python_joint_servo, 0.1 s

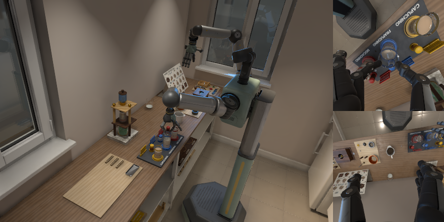R joints 156 12 -141 80 -84 66 40, 525 -194 562, 0 0 -100, 0 100 0, 126, tips 0 -75 145, 23 74 147, 0 74 147, -23 74 147. L joints 109 46 -119 122 -71 4 33, 441 229 176, -1 0 -100, 64 77 -1, 29, tips 0 24 145, 23 -94 136, 0 -23 146, -23 -96 135. Torso joints 795. Base. Camera -191 1505 1198, 39 -76 -52, -86 -50 9
right.servo_j([2.714, 0.210, -2.466, 1.395, -1.459, 1.147, 0.705])
right.gripper.move(0.126)
right.move_thumb(0.000, -0.075, 0.145)
right.move_index(0.023, 0.074, 0.147)
right.move_middle(0.000, 0.074, 0.147)
right.move_ring(-0.023, 0.074, 0.147)
left.servo_j([1.905, 0.808, -2.078, 2.125, -1.233, 0.066, 0.569])
left.gripper.move(0.029)
left.move_thumb(0.000, 0.024, 0.145)
left.move_index(0.023, -0.094, 0.136)
left.move_middle(0.000, -0.023, 0.146)
left.move_ring(-0.023, -0.096, 0.135)
torso.move(0.795)
base.move(0.000, 0.000, 0.000)

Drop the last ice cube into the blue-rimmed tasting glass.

right.servo_j([2.715, 0.211, -2.465, 1.396, -1.459, 1.147, 0.706])
left.servo_j([1.931, 0.813, -2.061, 2.136, -1.256, 0.095, 0.578])
left.gripper.move(0.047)
left.move_thumb(0.000, 0.035, 0.145)
left.move_index(0.023, -0.101, 0.130)
left.move_middle(0.000, -0.033, 0.146)
left.move_ring(-0.023, -0.101, 0.130)
